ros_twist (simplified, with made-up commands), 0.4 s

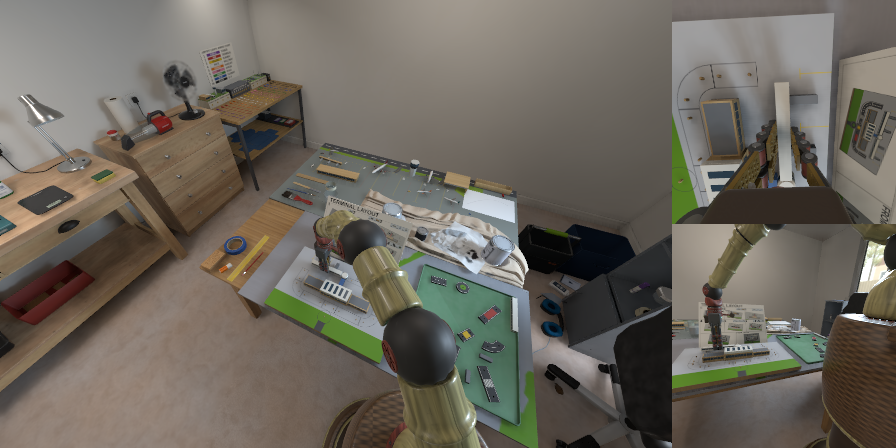R 677 323 67, -1 -1 -100, 94 -33 0, 19. Base. Camera 60 206 1047, 67 8 -74, 12 -99 0

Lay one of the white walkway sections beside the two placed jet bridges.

twist: {linear: {x: -0.001, y: -0.001, z: -0.014}, angular: {x: 0.00, y: 0.00, z: 0.00}}
gripper: {position: 0.010}
cmd_vel: {linear: {x: 0.000, y: 0.000}, angular: {z: 0.000}}
